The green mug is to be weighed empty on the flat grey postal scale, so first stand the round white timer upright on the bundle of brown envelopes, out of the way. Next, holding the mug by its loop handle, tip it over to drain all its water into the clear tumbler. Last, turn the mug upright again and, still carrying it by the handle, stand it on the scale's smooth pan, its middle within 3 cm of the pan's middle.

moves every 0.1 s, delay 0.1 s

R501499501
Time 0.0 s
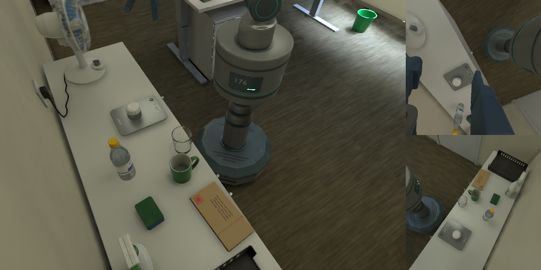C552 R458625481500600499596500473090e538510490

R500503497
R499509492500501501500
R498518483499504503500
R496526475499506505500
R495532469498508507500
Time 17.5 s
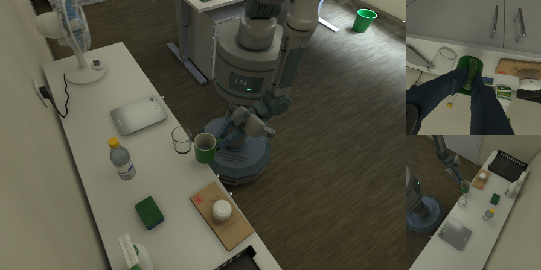C552 R518688380429568480528500404013e562551409

R513493543503513500500
R503494545505513499500
R493496546507512499500
R483497544508511500500
R474498540509510501500
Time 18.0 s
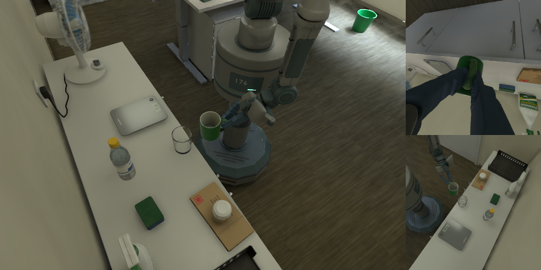C552 R522686402428569501506508401013e568547412

R467500534508509501500
R464502527507508501500
R465503518505507501500
R469504509503505501500
R478504500501503501500
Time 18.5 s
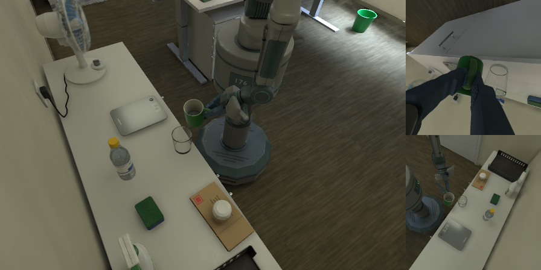C552 R505687416430568520492520402013e553548411

R487504496501502502500
R495502496
R499499499500500501500
R500498501
hold
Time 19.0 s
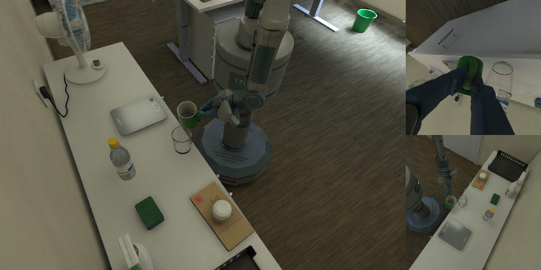C552 R500689415430568522489521403013e547551410

hold
R501497500502500501500
R500496500504499500500
R500495500507498500500
R498494501509498499500
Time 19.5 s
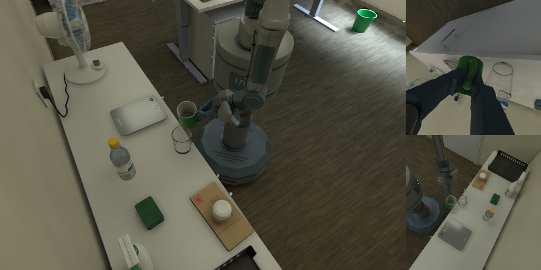C552 R500689415430567524490525404013e547551410

R498493500511498499500
R497492499513497499500
R497492497515497499500
R496491496516496499500
R495491494516496499500
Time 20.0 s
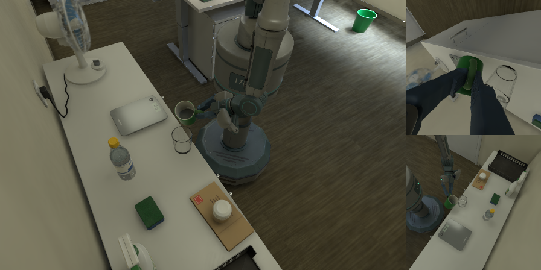C552 R499686414431563537496547412013e547552409

R495490493517496500500
R497490493518496500500
R498490493518496499500
R497490492517497499500
R497491492517497500500
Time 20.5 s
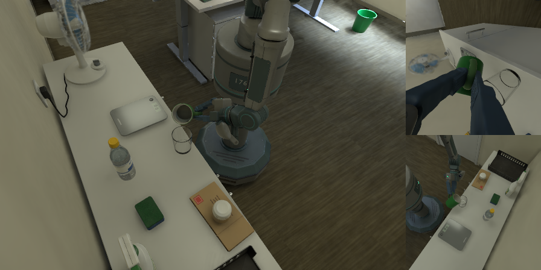C552 R497682410431551550503572431013e547557406

R497493493516496500500
R498495495515496500500
R499497497515497500500
R499499498515497501500
R499499499515497501500
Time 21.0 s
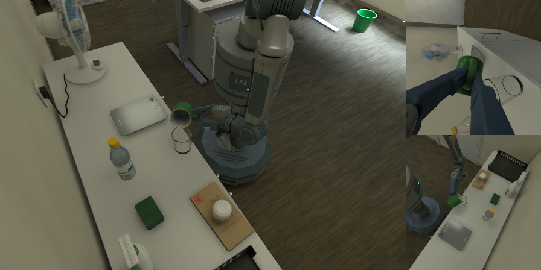C552 R496680406429537559508589454013e547565401

R499498499515497501500
R499498499515497500500
R499498499515497501500
R499497499515497501500
R499496498516497501500
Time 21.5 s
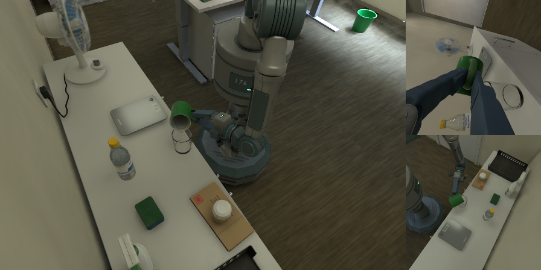C552 R495679405425520563510598481013e548576397

R498495498516497501500
R499495498515497502500
R499495499515497502500
R500495499515497502500
R499494498514497502500
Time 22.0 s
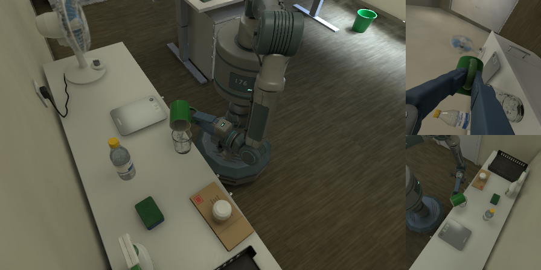C552 R495678404422502563510599509013e549586394

R500495499512498502500
R500496500509498501500
R500497500506499501500
hold
R499498501501500501500
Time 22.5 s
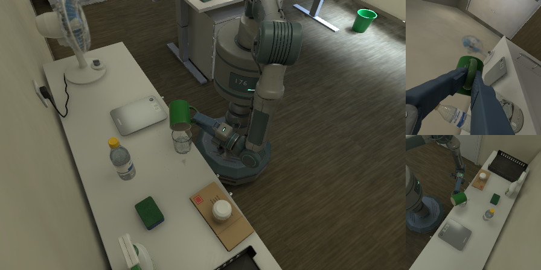C552 R495676403420490559508596527013e549592392

hold
hold
hold
R500498501497500500500
R500497500493500500500
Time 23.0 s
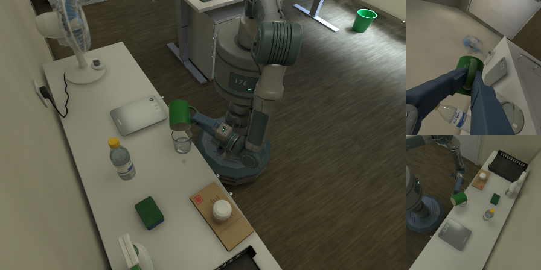C552 R494676403420490559508596527013e549592392

R500496500489500499500
R500496500486501499500
R501495501483501499500
R500494501482501499500
R500493501482500498500
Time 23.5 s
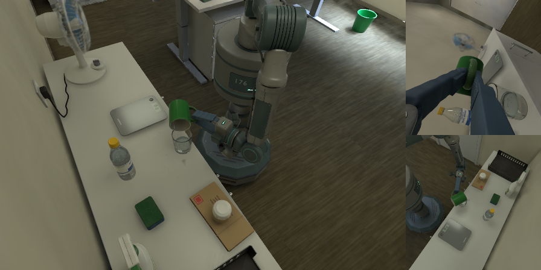C552 R495675403420507560510599502013e549583394

R499493501482500499500
R497492502482501499500
R495492503482501499500
R493492505482501499500
R491493506482501499500
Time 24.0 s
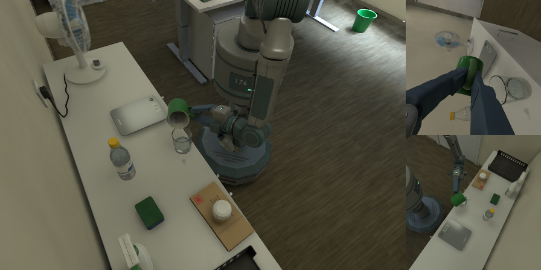C552 R493672403421528555513594469013e548566400

R488494507482501499500
R487496508482500499500
R486497509482500499500
R485498510482501499500
R484499511482501499500
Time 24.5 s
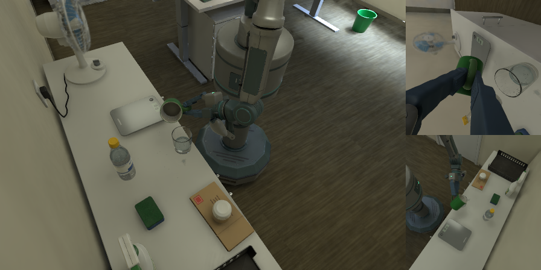C552 R486671407423547542514578440013e544552410

R483500511482501499500
R482500511482501499500
R482501512483501500500
R483501512483500500500
R485501511484500500500
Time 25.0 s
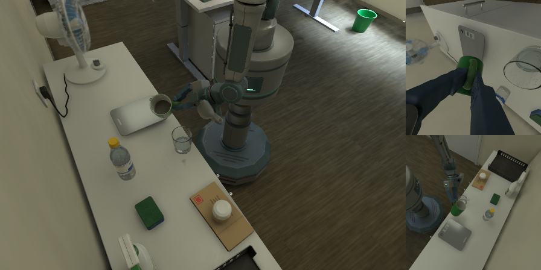C552 R477672413424560525515554417013e535542420

R487501510485501499500
R488501509485501499500
R488501509486501500500
R487502510487501500500
R486502510487500500500
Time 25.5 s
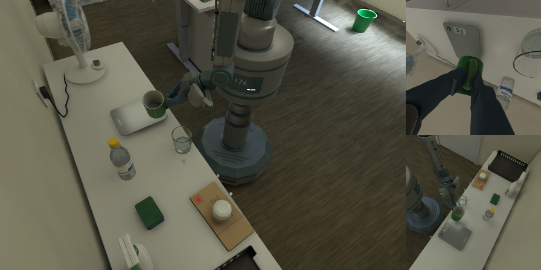C552 R469674417425566508515529405013e527538428

R485502511487500500500
R484503512488501500500
R483504512489501500500
R479506514489501500500
R474509516491501500500
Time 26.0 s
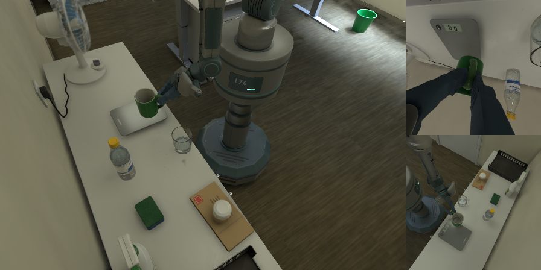C552 R460677423426567493515506401013e516539434

R467514520494501500500
R463519522498500501500
R467525520
R475527515
R486524509
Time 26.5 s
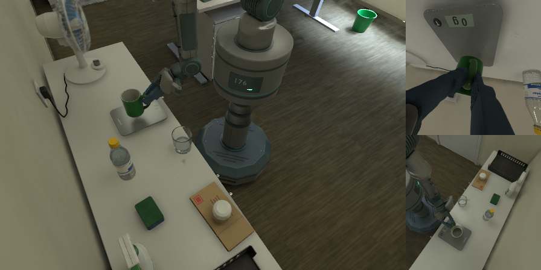C552 R443688433426567488514499401013e496548443

R494518505
R500512502
R501507501
R501503501
hold
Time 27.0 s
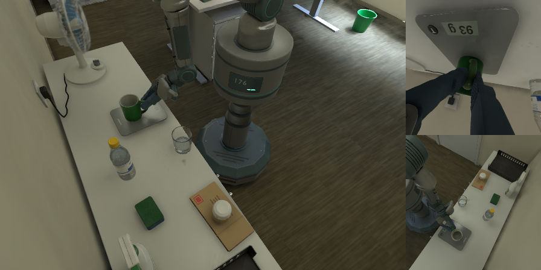C552 R440696435426566489514499401013e488558442

hold
R501500501499500499529
hold
hold
hold
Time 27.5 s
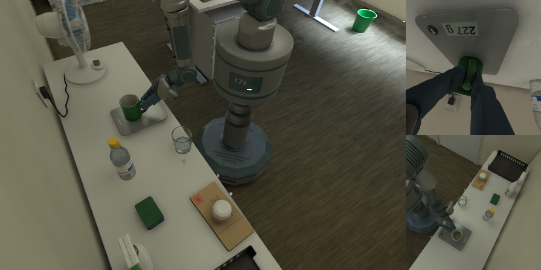C552 R440697435426566488514499401029e488559443

hold
hold
R504496499
R508491498
R513486497
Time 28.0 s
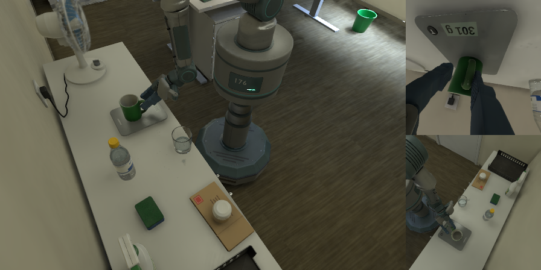C552 R441696434426566488514499401042e488559443

R517483498501500500500
R520480500502498497500
R522475502502495492500
R522473504503493489500
R521474505503492488500
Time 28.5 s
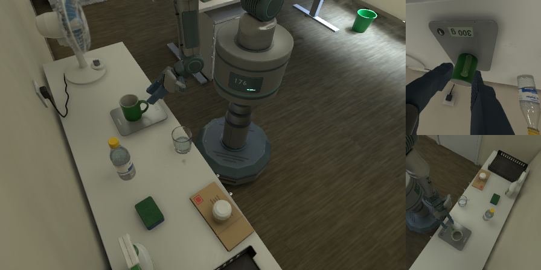C552 R450686434432572487519500402042e496547444

R519477506503492488500
R516478508503493489500
R514480508503494491500
R511484507502496494500
R508489504501498497500
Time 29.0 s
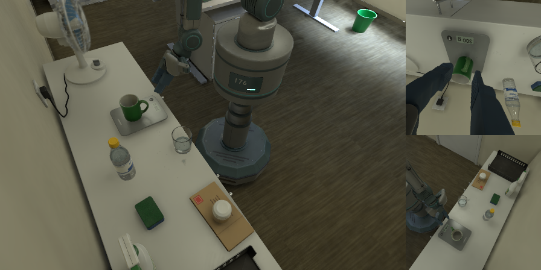C552 R459675437448584483531500405042e508529458

hold
hold
hold
R501499501
hold
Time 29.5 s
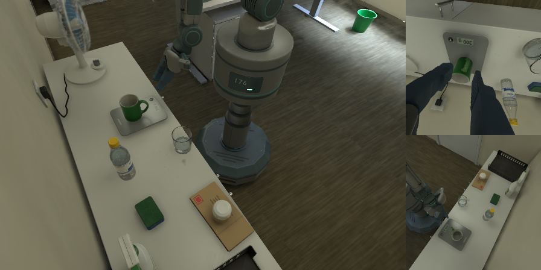C552 R460674437450585483532500405042e511526461

hold
hold
hold
hold
hold
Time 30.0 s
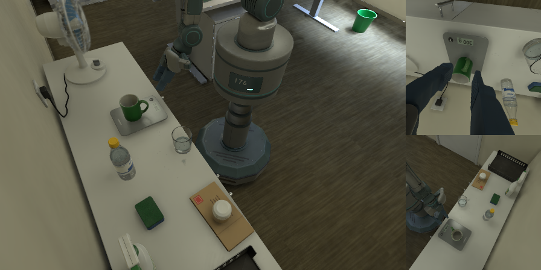C552 R460674437450585483532500405042e511526461

hold
hold
hold
hold
hold
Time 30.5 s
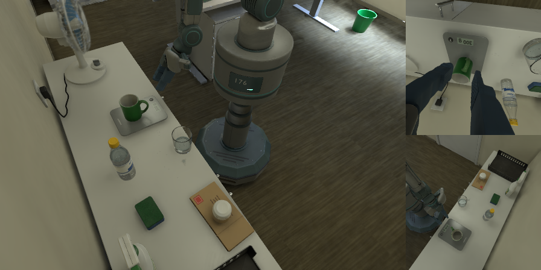C552 R460674437450585483532500405042e511526461

hold
hold
hold
hold
hold
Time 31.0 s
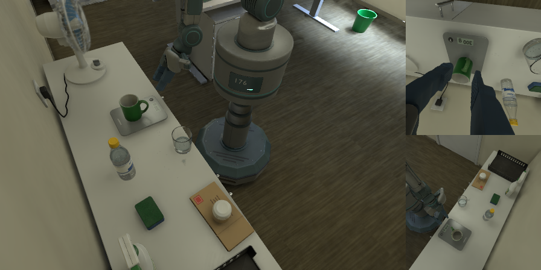C552 R460674437450585483532500405042e511526461

done
